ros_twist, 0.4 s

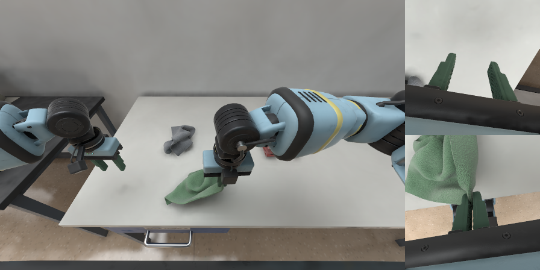R 375 -56 939, 0 1 -100, 5 -100 -1, 4. L 439 299 914, 0 -1 -100, 0 100 -1, 51. Base. Head 0 46. Camera 192 0 1319, 70 0 -72, 0 -100 0

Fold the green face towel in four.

right_twist: {linear: {x: 0.049, y: -0.038, z: 0.125}, angular: {x: -0.01, y: 0.00, z: 0.50}}
right_gripper: {position: 0.003}
left_twist: {linear: {x: 0.000, y: 0.000, z: 0.000}, angular: {x: 0.00, y: 0.00, z: 0.00}}
left_gripper: {position: 0.051}
cmd_vel: {linear: {x: 0.000, y: 0.000}, angular: {z: 0.000}}
head: {pan: 0.00, tilt: 0.00}
